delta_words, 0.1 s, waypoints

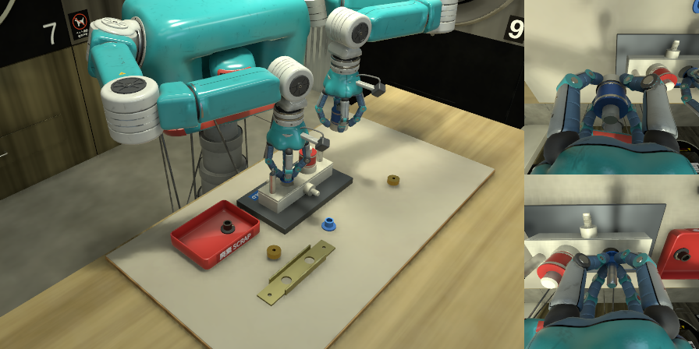R 49 605 850, 0 100 0, -100 0 -3, 13, tips 0 -13 123, 14 0 123, 0 13 124, -13 0 124. L 169 550 966, 0 100 0, 4 0 -100, 35, tips 0 24 123, 25 0 122, 0 -25 124, -24 0 123. Base. Camera 1477, 0 58 81, 100 1 0

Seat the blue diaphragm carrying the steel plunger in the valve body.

R right 1 down 14 away 1 tipaway 0 close 13t500506497i494500497m500490496r508500496 L right 0 close 14t500489495i488499495m498515494r514499494 B499500500
